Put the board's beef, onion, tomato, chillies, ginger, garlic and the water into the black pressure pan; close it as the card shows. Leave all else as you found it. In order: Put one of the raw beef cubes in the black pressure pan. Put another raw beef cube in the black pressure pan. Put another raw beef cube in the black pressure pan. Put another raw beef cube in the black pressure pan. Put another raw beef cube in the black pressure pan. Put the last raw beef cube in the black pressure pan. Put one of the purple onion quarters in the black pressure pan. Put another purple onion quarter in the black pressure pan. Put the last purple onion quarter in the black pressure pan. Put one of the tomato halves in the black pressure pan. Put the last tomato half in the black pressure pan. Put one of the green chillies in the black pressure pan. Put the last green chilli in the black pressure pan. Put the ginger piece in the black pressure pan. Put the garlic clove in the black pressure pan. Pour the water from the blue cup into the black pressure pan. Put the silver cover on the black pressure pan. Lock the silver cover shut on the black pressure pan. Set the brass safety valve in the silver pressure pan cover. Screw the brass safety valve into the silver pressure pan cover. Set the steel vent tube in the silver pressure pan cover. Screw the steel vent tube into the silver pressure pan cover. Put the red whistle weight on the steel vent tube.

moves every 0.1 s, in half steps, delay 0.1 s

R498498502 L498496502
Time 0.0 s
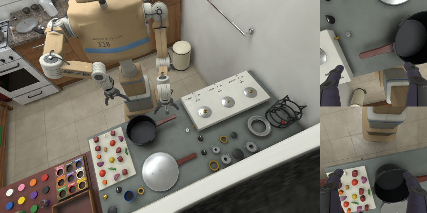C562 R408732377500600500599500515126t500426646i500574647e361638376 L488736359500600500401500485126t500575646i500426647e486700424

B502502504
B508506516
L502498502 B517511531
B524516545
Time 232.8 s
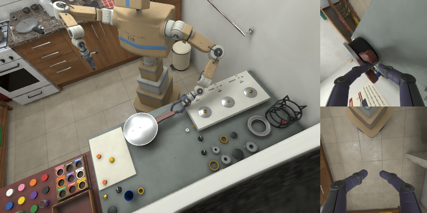C562 R347741465500600500527500404025t500479646i500520647e322654510 L498774375421542455558576470018t500518646i500483646e574713452

L482496494
hold
hold
hold
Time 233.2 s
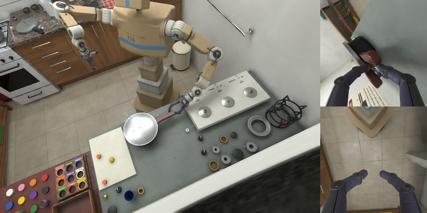C562 R347741465500600500527500404025t500479646i500520647e322654511 L496774374421542455558576470018t500518646i500483646e573714451

L500496502510494506500
L500496502522488514500
L500498504528484516500
L500498504526486516500
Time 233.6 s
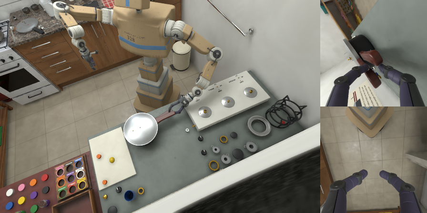C562 R347741465500600500527500404025t500479646i500520647e322654510 L496774374421542455553583485018t500518646i500483647e573715451

L500496502526486514500
L500496502524486514500
L500496502524486514500i500501500
L498496502524488514500t500499500
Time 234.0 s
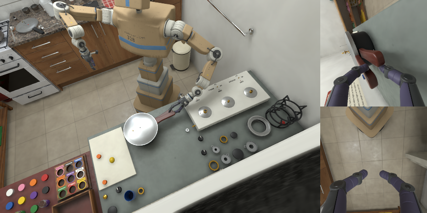C562 R347741465500600500527500404025t500479646i500520647e322654510 L496774374422542454544589506020t500519646i500482647e573716452

L498496504514492508500i500502500
Lt500498500
L498496504502500502500
Lt500497499
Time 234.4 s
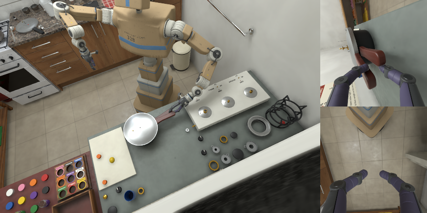C562 R347741465500600500527500404025t500479646i500520647e322654510 L496774374421542455541590513020t500519647i500482647e573716452

hold
Li500502499
hold
Lt500497499
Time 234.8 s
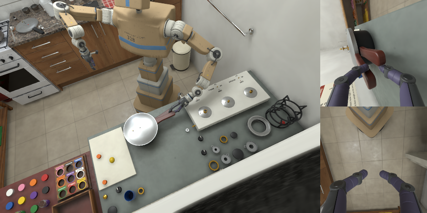C562 R347741465500600500527500404025t500479646i500520647e322654510 L496774374421542455541590513020t500519646i500482647e573716452

L500496502506496504500i500503499
L500496502514492508500
L500496502520488512500t500496498
L500496502522488512500
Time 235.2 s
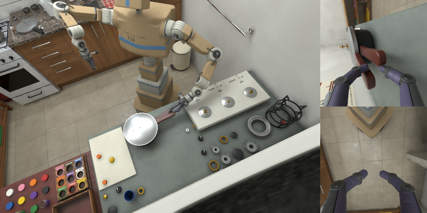C562 R347741465500600500527500404025t500479646i500520647e322654510 L496774374421542455535591523020t500519646i500482647e572717453

L500496502516490510500
L500496502508496504500t500496499
Li500504499
hold
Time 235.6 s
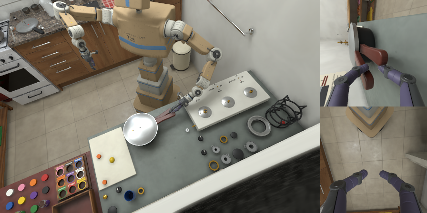C562 R347741465500600500527500404025t500479646i500520647e322654510 L496774374421542455531590530018t500517646i500483647e572717453

hold
hold
Lt500498500
L500498504504496504500t500499500
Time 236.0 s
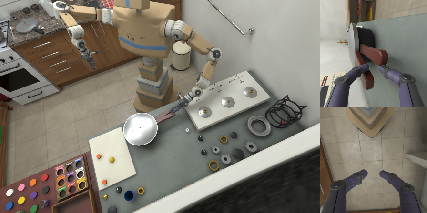C562 R347741465500600500527500404025t500479646i500520647e322654510 L496774374421542455531590530016t500516646i500483647e572717453

L500498504512492508500
L498498502520490512500
L498498504522488512500
L498496504518490510500t500500499
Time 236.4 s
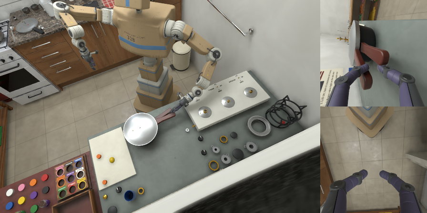C562 R347741465500600500527500404025t500479646i500520647e322654510 L496774374422542454523588542016t500516646i500483647e572718453

L498496504512494506500
L498498504506498504500t500501500
L500498504
hold
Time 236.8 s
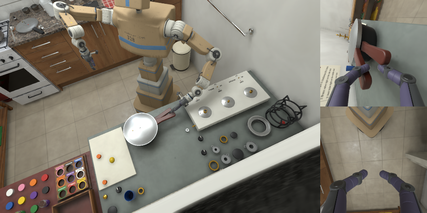C562 R347741465500600500527500404025t500479646i500520647e322654510 L496774374421542455520587546016t500517646i500484646e572719453

L500498502i500501500
hold
Li500500499
Lt500500501i500500499
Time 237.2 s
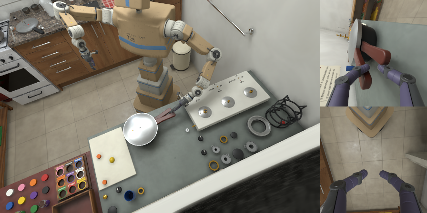C562 R347741465500600500527500404025t500479646i500520647e322654510 L496774374421542455520587546016t500517646i500484646e572719453

Li500499500
Lt500501501
hold
hold
